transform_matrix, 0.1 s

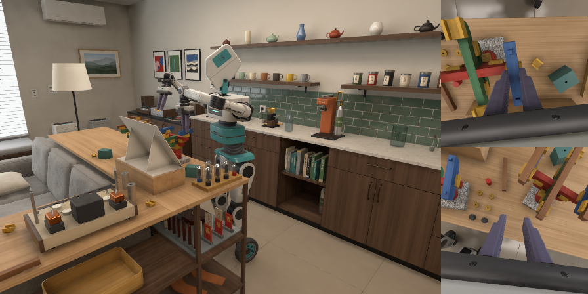R 439 -337 341, 38 15 -91, 36 -93 0, 32. L 404 55 243, 0 0 -100, -36 93 0, 19. Base. Camera 1136 1720 661, -49 -82 -28, -86 52 0
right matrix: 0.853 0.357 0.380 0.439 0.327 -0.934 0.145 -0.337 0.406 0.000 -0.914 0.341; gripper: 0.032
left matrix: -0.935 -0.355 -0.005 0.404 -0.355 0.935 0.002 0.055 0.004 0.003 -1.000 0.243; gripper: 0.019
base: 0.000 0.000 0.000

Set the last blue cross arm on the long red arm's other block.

right matrix: 0.853 0.358 0.380 0.439 0.327 -0.934 0.145 -0.336 0.406 0.000 -0.914 0.341
left matrix: -0.935 -0.355 -0.004 0.403 -0.355 0.935 0.001 0.055 0.004 0.002 -1.000 0.238; gripper: 0.008
